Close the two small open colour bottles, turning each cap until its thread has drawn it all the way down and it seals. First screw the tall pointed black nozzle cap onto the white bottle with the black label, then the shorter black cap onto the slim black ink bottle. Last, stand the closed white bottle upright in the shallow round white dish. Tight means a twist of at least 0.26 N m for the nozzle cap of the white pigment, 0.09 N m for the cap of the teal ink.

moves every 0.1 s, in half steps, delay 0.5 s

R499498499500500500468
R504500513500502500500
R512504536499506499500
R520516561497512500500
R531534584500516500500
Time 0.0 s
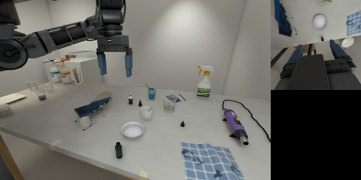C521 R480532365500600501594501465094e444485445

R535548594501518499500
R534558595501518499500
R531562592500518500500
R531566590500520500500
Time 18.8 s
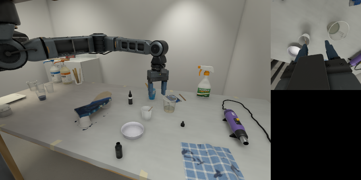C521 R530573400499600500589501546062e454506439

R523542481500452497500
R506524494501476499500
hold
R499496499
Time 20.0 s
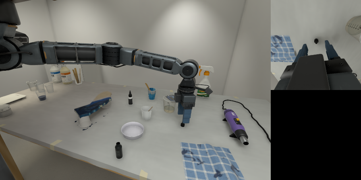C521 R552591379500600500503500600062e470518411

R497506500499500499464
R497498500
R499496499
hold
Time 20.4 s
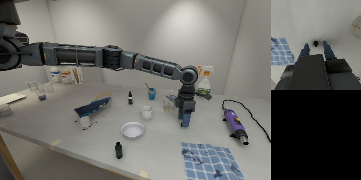C521 R553599379499600500504500600040e470522408

hold
R486480491501490499500
R468462481503478500500
R437454464501468501500
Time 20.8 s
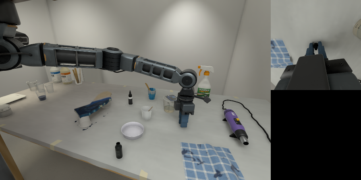C521 R553601379500600499504501600017e470523409

R410456445499458501500
R399456439499454501500
R395458435499454504500
R395460435499454504500
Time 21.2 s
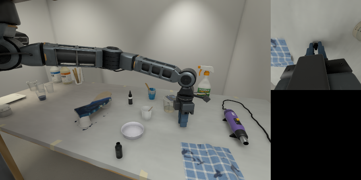C521 R550597377501600500495500600017e469520412

R395460435499452501500
R395462435499452501500
R393464433500454503500e499482501
R395470435500454503500e503488494
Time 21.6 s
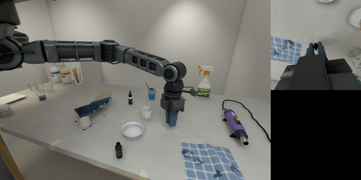C521 R529589364501600500463500593017e464513424

R392474432500452503500e507488487
R393484433500454503500e512492480
R398500438500456503500e516504473
R427516454500464503500
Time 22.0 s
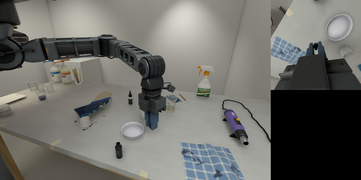C521 R507581350501600500433501574017e462507427

R461528474499476501500
R483522488499488501500
hold
hold
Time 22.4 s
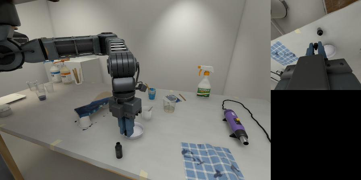C521 R484578337501600500411501546017e464506423

hold
R508500514
R517504526
R512504521
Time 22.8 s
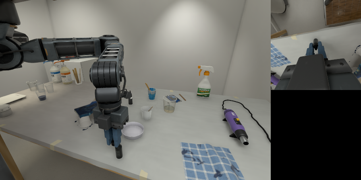C521 R479583333500600500407500536017e466509421

R506504509
R501506501501500499500
R497506497
R496504496
R497504497
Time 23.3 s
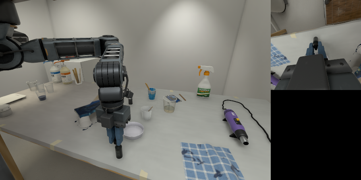C521 R481584337500600500407500536017e464509424

R499506499
R499508499
hold
hold
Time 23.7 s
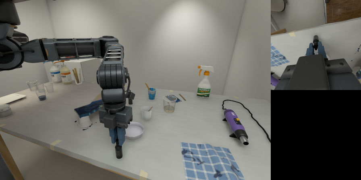C521 R482585337500600500407500536017e464510423

R499504499500522500500
R499506499500546500500
R497506500500572500500
R497506500499592499500
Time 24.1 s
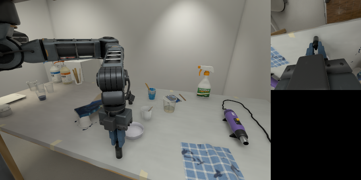C521 R482587337500600500407500536017e464511423

R497506500499600499500
R497506500501600499500
R499506501501602499500
R499506501501602499500
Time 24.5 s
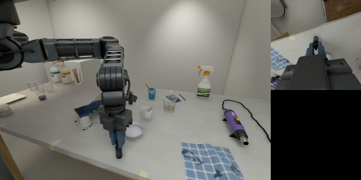C521 R482587337500600500418500557017e465510423

R499506501501602499500
R500506500501602499500
R500506500501602499500
R499506501501600499500
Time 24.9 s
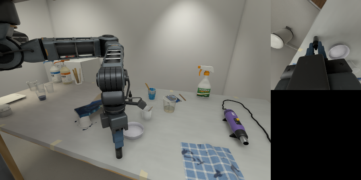C521 R481587337500600500479500598017e465508423

R500506500500602497500
R500506500500604497500
R500506500501602499500
R500506500501602499500
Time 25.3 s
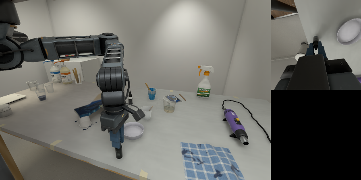C521 R482587337500600499554501584017e465506422

R500506500500602497500
R500506500500602497500
R500506500500602497500
R501506499500604497500
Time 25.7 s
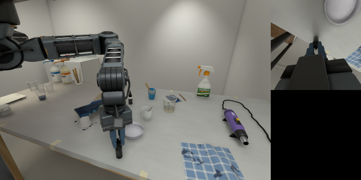C521 R481587337499600499597501523017e465504422

R501506499500600497500
R501506499500600497500
R499506499500602497500
R499506499499604499500
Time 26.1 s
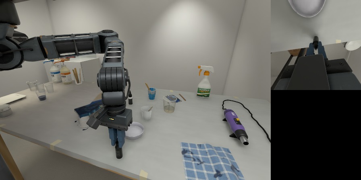C521 R481587337499600500586501448017e465503422

R500506497499602499500
R500506497499600499500
R499506499499600499500e500492497
R499506499499600499500
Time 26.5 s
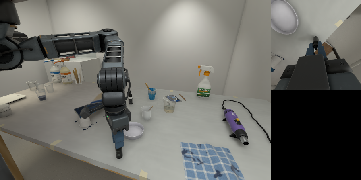C521 R482587337499600501525501403017e465501421

R499506499499578499500
R499506499499550499500
R499502499500526500500
R499498499500510500510
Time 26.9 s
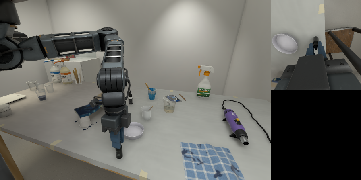C521 R482587337500600501451500413017e465499420

R497498497
R497498497
hold
hold
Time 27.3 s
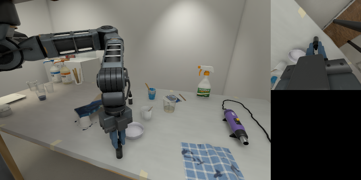C521 R482587337500600500415500448017e465499420

hold
R499496499500496500500
R499496499500480500500
R499496499500460500500
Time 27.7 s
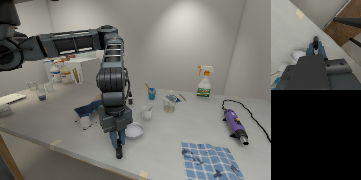C521 R482587337500600500414500450026e465499420

R497496500500440500500
R497496500500428500500
R500496500500424500500
R500496500500422500500
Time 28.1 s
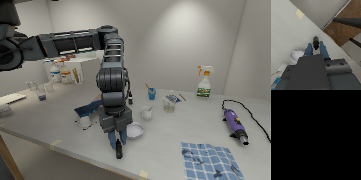C521 R482587337500600500415500447027e465499420

R499496499500422503500
R499496499500426503500
R497498500500440500500
R497498500500458500473
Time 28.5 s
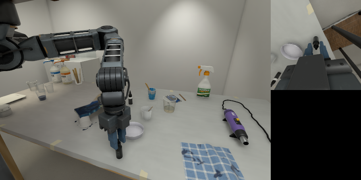C521 R482587337500600500449500414027e465499420

R499498499500478500500
R499496499500492500500
hold
hold
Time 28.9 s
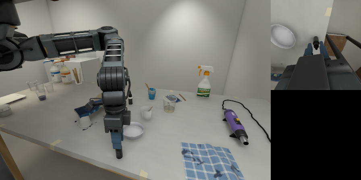C521 R482587337500600500504500400027e465500421

hold
hold
hold
R497506500501516499500
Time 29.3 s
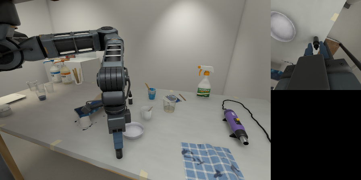C521 R482587337500600500519500402018e465500421

R497516500501532499500
R496522501500536500500
R497526503500538500500
R497528503500548500500
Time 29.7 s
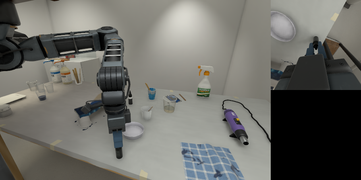C521 R482587337500600500519500402017e465500421

R497528503501560501500
R496526501503566500500
R496526501503566500500
R497526503500566500500
